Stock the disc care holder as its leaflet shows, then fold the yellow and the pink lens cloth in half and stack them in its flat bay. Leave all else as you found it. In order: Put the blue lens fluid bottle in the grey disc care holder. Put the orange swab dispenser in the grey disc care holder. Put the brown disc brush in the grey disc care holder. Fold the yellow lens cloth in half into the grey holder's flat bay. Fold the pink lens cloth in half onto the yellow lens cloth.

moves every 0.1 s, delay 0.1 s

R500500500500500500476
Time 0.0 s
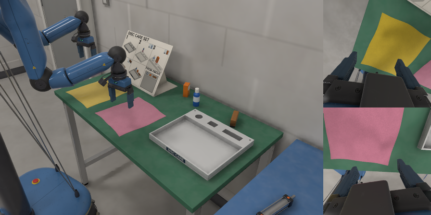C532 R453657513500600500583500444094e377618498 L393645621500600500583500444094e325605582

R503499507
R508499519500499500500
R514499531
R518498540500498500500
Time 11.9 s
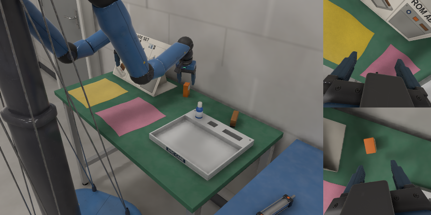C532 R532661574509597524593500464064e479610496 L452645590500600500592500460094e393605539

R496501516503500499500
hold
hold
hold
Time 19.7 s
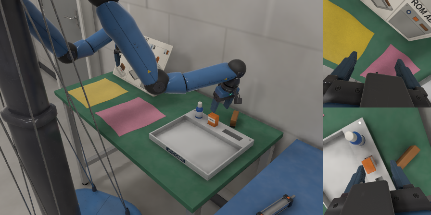C532 R565662507487595527591500541062e494610474 L452645590500600500592500460094e393605539

R513502506500517500500
R512503505500517500500
R513504505500517500500
R513505506500517499500
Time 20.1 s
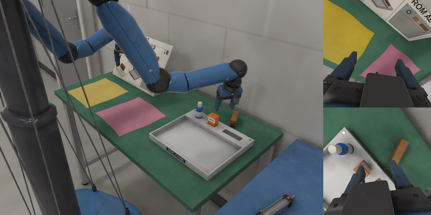C532 R570663510495596529599500516062e495609475 L452645590500600500592500460094e393605539

R513506506500517499500
R513507505500517500500
R513507505500517500500
R513507505500517500500
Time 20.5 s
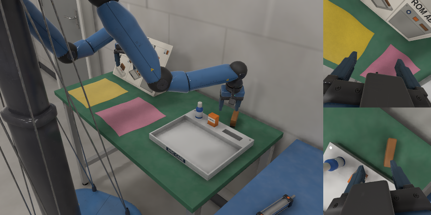C532 R576665512503596529599500490062e497608476 L452645590500600500592500460094e393605539

R512507505500516499500
R510506504500513499500
R507505503500510500500
R504503501500506500500
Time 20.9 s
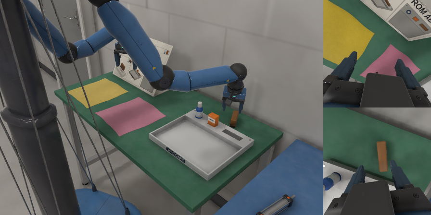C532 R581669514510596528594500467062e499607477 L452645590500600500592500460094e393605539

hold
hold
R500499500
hold
hold
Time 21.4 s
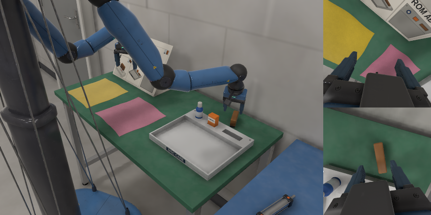C532 R583669515511596527592500462062e499607477 L452645590500600500592500460094e393605539

R505505503500500500488
R509511506
R509515506
R507519504
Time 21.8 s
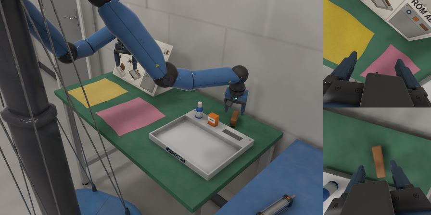C532 R585673516511596527592500462062e502605479 L452645590500600500592500460094e393605539

R503518502
R501515500
R499509499
hold
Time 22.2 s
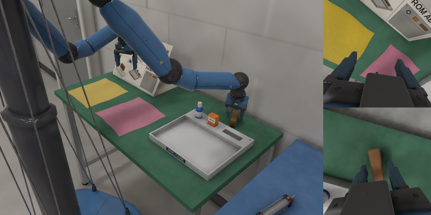C532 R587681517511596527592500462050e506602480 L452645590500600500592500460094e393605539

R500499500
R500499500500500500468
hold
R500500500
hold
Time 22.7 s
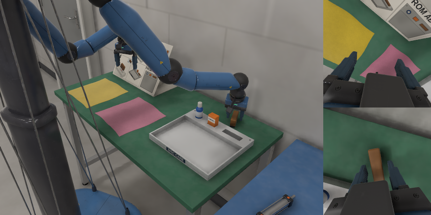C532 R586681517511596527592500462050e506602480 L452645590500600500592500460094e393605539

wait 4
R500499500500500500492
hold
hold
hold
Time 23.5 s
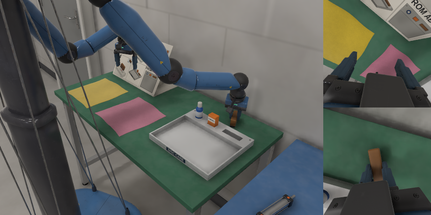C532 R586681517511596527592500462025e506602480 L452645590500600500592500460094e393605539

R500487500 L495501502500504500500
R500475499 L490503504500509500500
R497473493500494500500 L485505506500513500500
R495476487500487500500 L482507508500516500500
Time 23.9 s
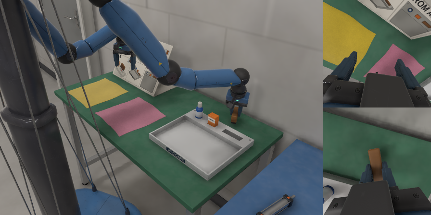C532 R586674517511596527593500463025e504603479 L449646592500600500588500452094e391606539

R494485484500484500500 L481507509500517500500
R494495483500483500500 L481507508500517500500
R495500482500483500500 L482507508500517500500
R495500482500483501500 L482507508500517500500
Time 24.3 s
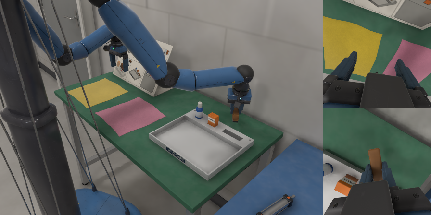C532 R584668510505596529599499487025e503604476 L440650595500600500572500431094e387608539

R494500482500483501500 L481507508500517500500
R494499482500483500500 L481507508500517500500
R494499482500483500500 L481506509501517500500
R494499482500483500500 L481506508501517500500
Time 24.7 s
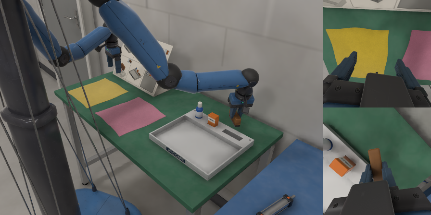C532 R581669502496596529599500513025e505604473 L432653599500600500552499414094e383609539

R495500482500483500500 L481507508500517500500
R495500482500483500500 L481507508500517500500
R494499481500483500500 L482507508500517501500
R494499481500483500500 L482507509500517501500
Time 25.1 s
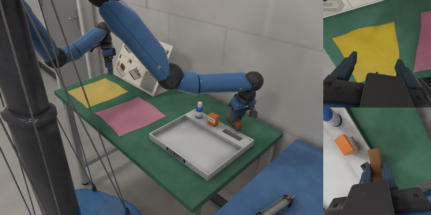C532 R579669494489595528592500539025e506603470 L424656603500600500527500404094e379610538

R495500482500483500500 L481507508500517500500
R495500482499483500500 L482507508500516500500
R495499485499486500500 L485505507500513500500
R497499489500490500500 L489503505500510500500
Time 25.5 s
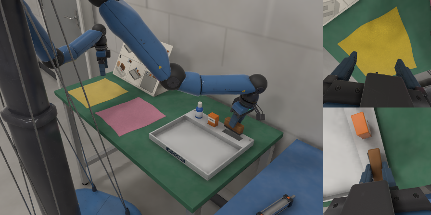C532 R577669486482596523579500561025e508602468 L416659607500600499502499400094e376611539

R499500494500495500500 L494502503501506500500
hold
hold
hold
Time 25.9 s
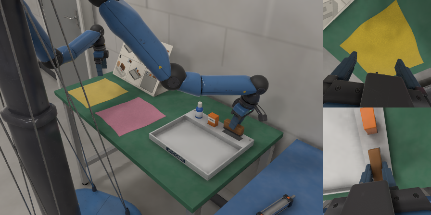C532 R576669483480596522575500566025e508602467 L414660608500600500495500400094e374611539

R500505500
R500512500
R500514500
R500514500
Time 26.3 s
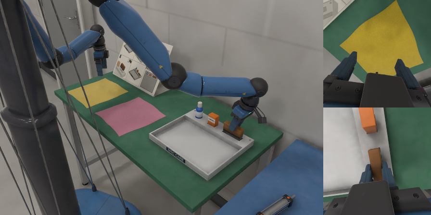C532 R576672484480596522575500566025e509601467 L414660608500600500495500400094e374611539

R500516500
R500516499
R500510499
hold
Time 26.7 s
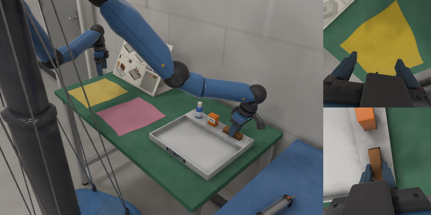C532 R576679483480595522575500566025e511600467 L414660608500600500495500400094e374611539

hold
hold
R500500500500500500521
hold
hold
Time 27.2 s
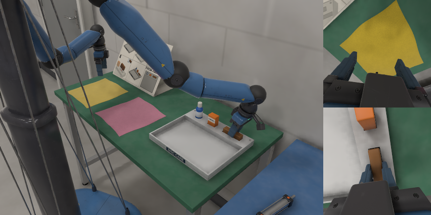C532 R576679483481596522575500566025e511600467 L414660608500600500495500400094e374611539

hold
hold
hold
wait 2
R499485500 L497501501500502500464
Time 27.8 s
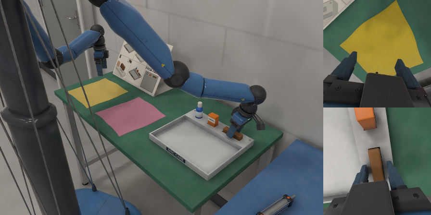C532 R576679483481596522575500566046e511600467 L414660608500600500495500400094e374611539

R496472502500500500512 L493502502500505500500
R482471511 L489503504500508500500
R466475521499500499500 L486504506500510500500
R457479526498500498500 L484505507500511500500
